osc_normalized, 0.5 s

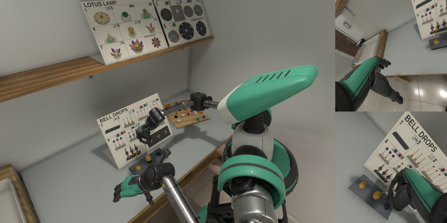R 541 -51 141, -12 5 -99, 94 -31 -13, 0, tips 18 36 106, 19 51 108, 7 44 66, -10 42 59, -22 40 53. L 415 299 231, -1 0 -100, -100 0 1, 96, tips 15 12 123, 21 -106 124, 4 -106 125, -13 -107 122, -28 -104 102. Base. Camera 180 654 883, 26 -78 -56, -95 -31 0

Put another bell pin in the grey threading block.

[0.005, -0.006, -0.065, -0.021, 0.003, 0.001, 0.99, 0.000, 0.000, 0.000, 0.000, 0.000, 0.000, 0.000, 0.000, 0.000, 0.000, 0.000, 0.000, 0.000, 0.000, 0.000, 0.000, 0.000, 0.000, 0.000, 0.000, 0.000, -1.00, 0.000, 0.000, 0.000, 0.000, 0.000, 0.000, 0.000, 0.000, 0.000, 0.000, 0.000, 0.000, 0.000, 0.000, 0.000, 0.000, 0.000, 0.000]
